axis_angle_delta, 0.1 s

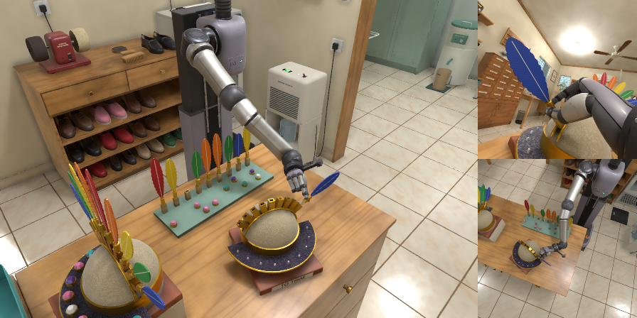R 710 -246 154, 81 -39 -43, 11 -62 78, 3, tips 13 28 104, 14 49 105, 5 38 52, -9 36 47. Base. Camera 1141 -894 839, -61 54 -58, 67 74 -1

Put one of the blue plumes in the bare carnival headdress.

position: -0.3 -0.9 -0.6; rotation: 0.17 -0.69 -0.70 0.1; gripper: 0.0; thumb: 0.1 1.1 -0.3; index: 0.2 -1.0 -0.4; middle: 0.0 0.0 0.1; ring: 0.0 0.0 0.0
